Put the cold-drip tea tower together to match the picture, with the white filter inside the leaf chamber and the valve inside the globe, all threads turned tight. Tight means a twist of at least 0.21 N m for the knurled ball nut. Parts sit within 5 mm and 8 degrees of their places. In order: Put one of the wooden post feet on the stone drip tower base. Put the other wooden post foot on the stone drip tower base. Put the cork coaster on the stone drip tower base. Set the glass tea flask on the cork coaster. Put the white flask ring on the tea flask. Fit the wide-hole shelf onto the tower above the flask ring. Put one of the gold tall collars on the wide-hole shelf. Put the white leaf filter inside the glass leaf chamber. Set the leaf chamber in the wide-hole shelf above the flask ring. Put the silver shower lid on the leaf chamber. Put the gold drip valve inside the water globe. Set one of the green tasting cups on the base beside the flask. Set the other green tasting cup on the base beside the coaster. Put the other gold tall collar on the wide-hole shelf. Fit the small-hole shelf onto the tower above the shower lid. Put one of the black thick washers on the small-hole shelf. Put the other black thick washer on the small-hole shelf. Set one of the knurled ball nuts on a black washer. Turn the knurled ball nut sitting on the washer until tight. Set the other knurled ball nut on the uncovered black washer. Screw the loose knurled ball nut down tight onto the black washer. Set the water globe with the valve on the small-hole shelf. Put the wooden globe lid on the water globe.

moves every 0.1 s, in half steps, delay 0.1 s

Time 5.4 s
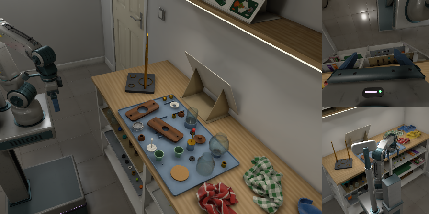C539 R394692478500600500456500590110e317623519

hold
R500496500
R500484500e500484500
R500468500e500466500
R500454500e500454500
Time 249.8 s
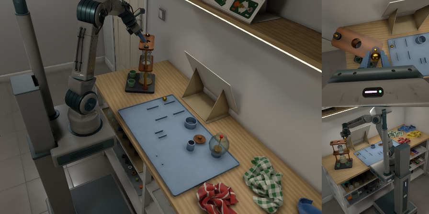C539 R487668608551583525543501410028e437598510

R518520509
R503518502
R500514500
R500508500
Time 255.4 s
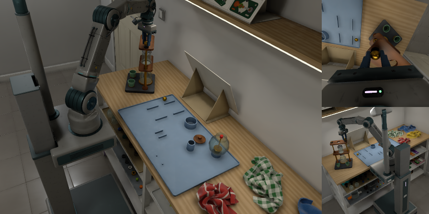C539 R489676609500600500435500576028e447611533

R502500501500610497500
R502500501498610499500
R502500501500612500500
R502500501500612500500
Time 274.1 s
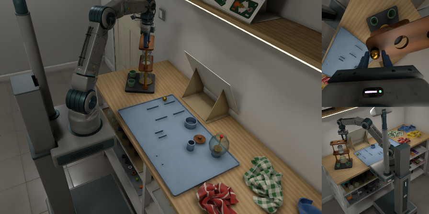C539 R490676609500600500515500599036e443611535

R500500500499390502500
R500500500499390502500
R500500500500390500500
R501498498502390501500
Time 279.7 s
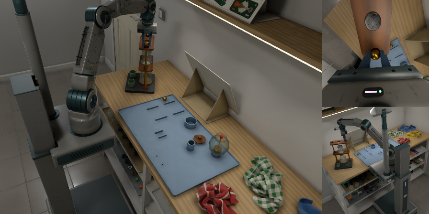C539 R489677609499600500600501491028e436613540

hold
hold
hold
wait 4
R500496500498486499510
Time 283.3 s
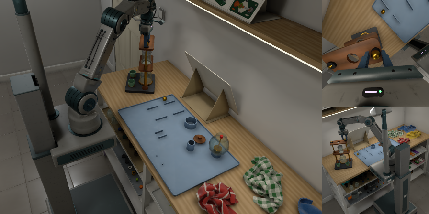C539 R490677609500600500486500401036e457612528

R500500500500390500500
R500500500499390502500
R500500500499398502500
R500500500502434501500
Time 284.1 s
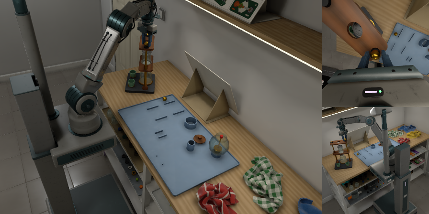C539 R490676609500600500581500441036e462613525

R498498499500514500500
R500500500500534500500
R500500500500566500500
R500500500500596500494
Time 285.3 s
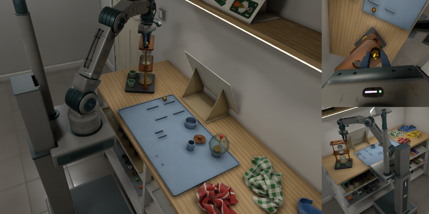C539 R489677609500600500434500425029e453611529

R502500501500616500500
R502500501500616500500
R501500498500616500500
R500500500500616500500
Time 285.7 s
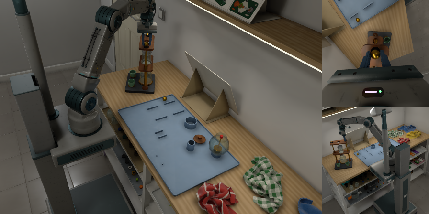C539 R489677609500600500400500496029e450611531

R500500500500616500500
R500500500500610500500
R500500500500572500500
R498500499
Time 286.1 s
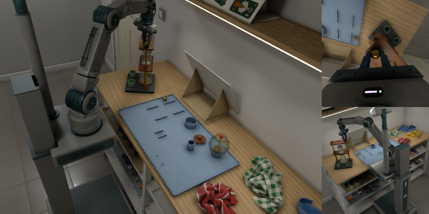C539 R490677609500600500428500569029e446611533

R500500500499506502500
hold
hold
R500500500501502498490
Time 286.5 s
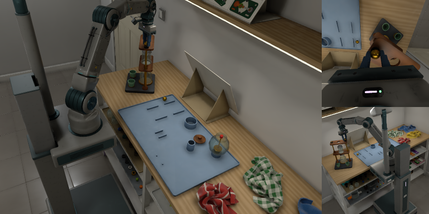C539 R490677609499600500437500578028e446611533

R500500500501504498500
R500500500500512500500
R500500500499518502500
R500500500500520500500
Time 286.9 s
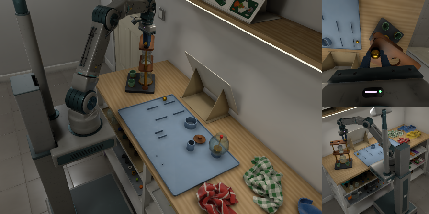C539 R490677609500600500439500580028e446611533

R498500499500520500500
R498500499500514500500
R500500500500508500500
hold
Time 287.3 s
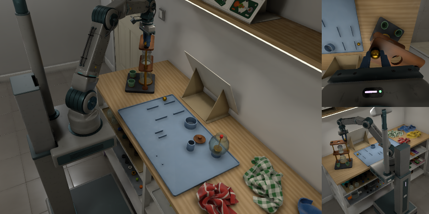C539 R490677609500600500449500586028e446611533

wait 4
R500502500
hold
hold
R500502500500516500500
R500502500500534500500
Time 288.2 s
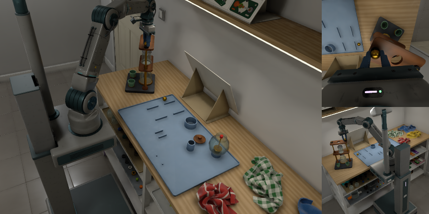C539 R490677609500600500450500587028e446611533

R500502500500558500500
R500502500500576500500
R500502500500586500500
R499502502500586500500
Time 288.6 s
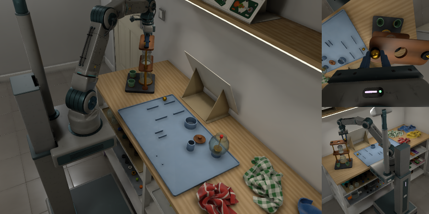C539 R490677609500600500491500600028e444611534

R499500502500588500500
R499500502500582500500
R500500503500554500500
R500500503500524500500
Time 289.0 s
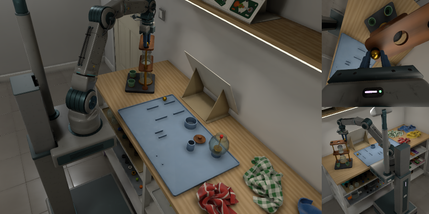C539 R490677609500600500546501589029e442612536

hold
R502500501
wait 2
R502500501501504498500
R502500501501508498500
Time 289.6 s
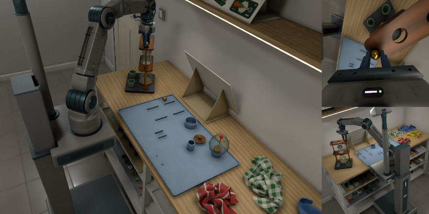C539 R489677609500600499550501587028e441612536

R502500501500514500500
R502500501502516501500
R502500501500516500500
R500500503501510498500
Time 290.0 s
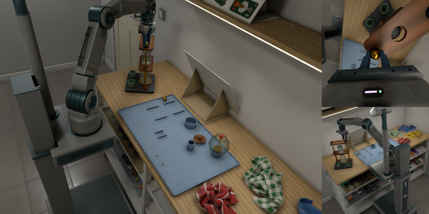C539 R490677609499600500557501582028e441612536

hold
hold
R500500503500540500500
R500500503500578500500
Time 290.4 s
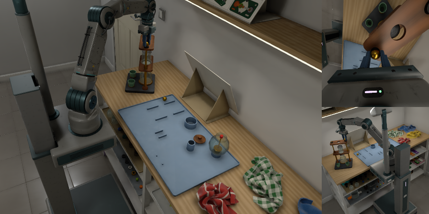C539 R490677609500600500560500580028e441612536

R500500503500596500500
R502500501501598498500
R502500501501590498500
R503500500500576500500
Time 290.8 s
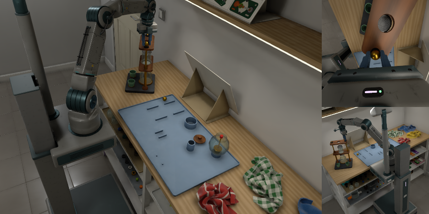C539 R489677609499600500594501533029e439612538

R501500498500556500500e486506512
R501500498500540500500
R501500498498528499500
R500500500500520500500
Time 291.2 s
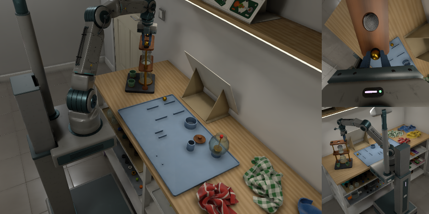C539 R489677609499600500600501491028e436613540

R502500501501516498500
R500500500501516498500
hold
hold
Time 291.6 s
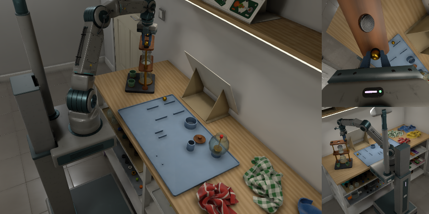C539 R490677609500600501598500480028e435613540

hold
R500500500500488500510
R500500500500468500509
R501500498500434500500
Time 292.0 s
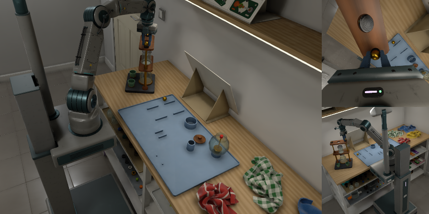C539 R490677609500600500598500481036e435613540

R501500498500404500500
R501500498500388500500
R500498500500386500500
R500500500500386500500
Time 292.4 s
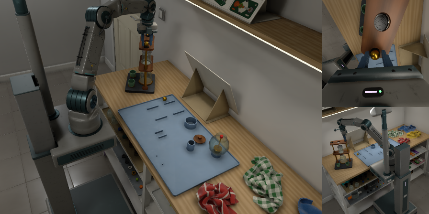C539 R490677609500600500591500540037e438612538

R500500500499384502500
R500500500499384502500
R500500500500384500500
R498500499500386500500
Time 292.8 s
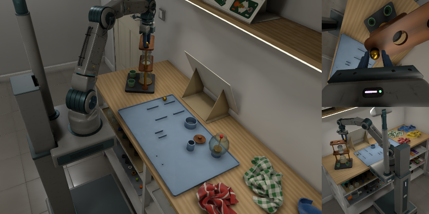C539 R490677609500600500533501595037e442612536

R500498497500386500500
R503500500500384500500
R502500501502384501500
R500500500500386503500
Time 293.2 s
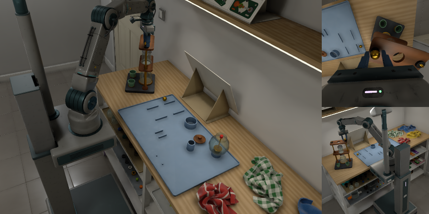C539 R490677609500600500453501588037e445611533

R500500500500386500500
R500500500500384500500
R500500500500384500500
R501500498500386500500
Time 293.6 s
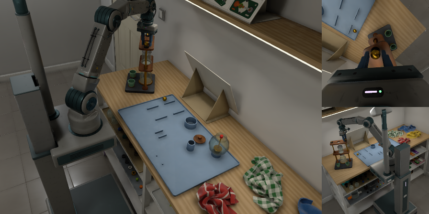C539 R490677610500600500403500525037e449611531

R500500500500386500500
R498500499500384500500
R500500500500384500500
R501500498500384500500
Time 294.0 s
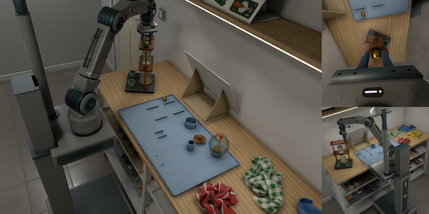C539 R490677609500600500416500446037e453611530

R500500500500386500500
R500500500500386500500e512500494
R500500500500384500500
R500500500500384500500
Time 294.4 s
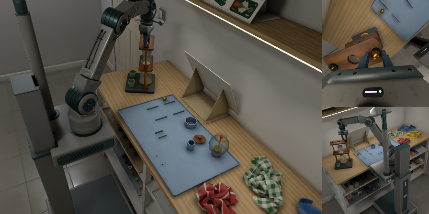C539 R490677609501600500482500402037e456612528

R501500498499386502500
R501500498499386502500
R500500500502392501500
R500500500502430501500
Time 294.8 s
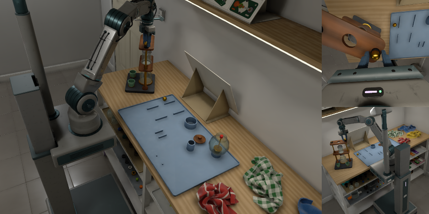C539 R490677609500600500559500420037e460613526

R498498499500472500500
hold
hold
hold
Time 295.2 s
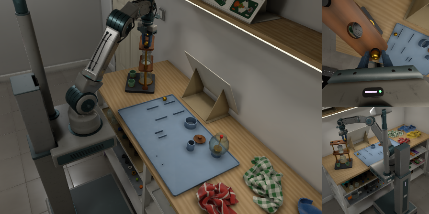C539 R490677609500600500582500442037e462613526

hold
R500500500500504500464
R500500500500512500500
R500500500500538500500
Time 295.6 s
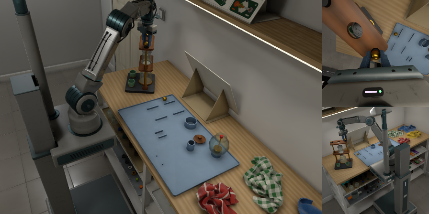C539 R490677609500600500580500441028e462613526

R500500500500564500500
R500500500500584500500
R500500500500592500500
R500500500500592500500
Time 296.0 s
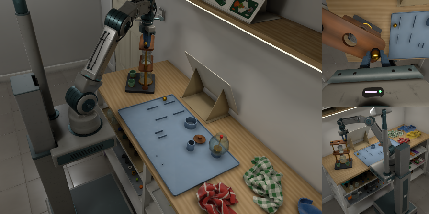C539 R490677609500600500546500411028e460613526

R500500500500584500500
R500500500500562500500
R499500502500540500500
R499500502500526500500
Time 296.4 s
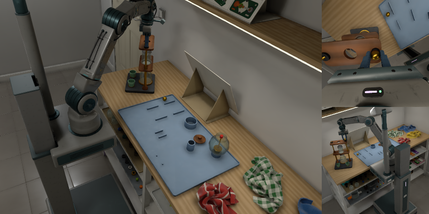C539 R490677609500600500497500400028e457612527

R499500502500520500500
R499500502500518500500
R499500502500516500500
hold
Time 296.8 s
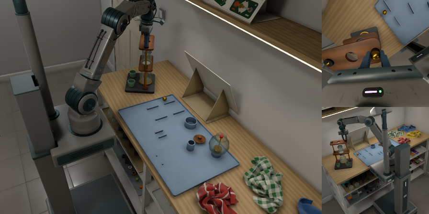C539 R490677609500600500483500401028e457612528

hold
hold
R502500501500502500512
hold
hold
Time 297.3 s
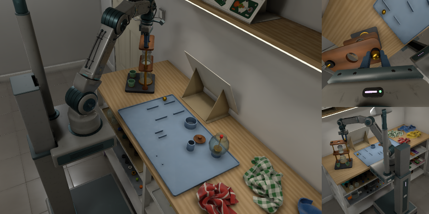C539 R490677609500600500481500402036e456612528

hold
R492498501
R476496505
R460492502
